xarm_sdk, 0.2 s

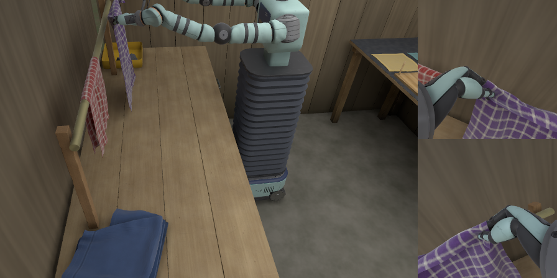R 788 -145 1341, 52 77 -37, 84 -54 5, 0, tips 14 31 105, 18 42 105, 4 36 104. L 789 131 1338, 51 -78 -37, -85 -53 -4, 0, tips 13 -39 105, 19 -43 106, 3 -38 105. Base. Camera 624 1588 1893, -14 -74 -66, -99 15 4
right.set_servo_cartesian([788.3, -144.9, 1341.5, 172.9, -68.1, 63.6])
right.set_gripper_position(0)
right.move_thumb(13.7, 31.0, 105.3)
right.move_index(18.3, 41.5, 105.3)
right.move_middle(3.8, 36.4, 104.2)
left.set_servo_cartesian([789.0, 130.6, 1337.6, -174.5, -68.2, -62.9])
left.set_gripper_position(0)
left.move_thumb(12.9, -38.5, 104.8)
left.move_index(19.0, -42.9, 105.8)
left.move_middle(3.2, -37.9, 105.3)
base.move(0.0, 0.0, 0.0)

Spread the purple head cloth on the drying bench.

right.set_servo_cartesian([789.1, -144.4, 1351.0, 172.8, -68.0, 63.5])
right.move_thumb(18.2, 70.0, 81.6)
right.move_index(14.4, 17.0, 90.7)
right.move_middle(4.6, 26.6, 97.3)
left.set_servo_cartesian([789.2, 129.9, 1348.2, -174.3, -68.2, -63.0])
left.move_thumb(18.6, -77.4, 80.3)
left.move_index(13.5, -14.4, 88.5)
left.move_middle(5.3, -24.4, 96.3)
base.move(0.0, 0.1, 0.0)
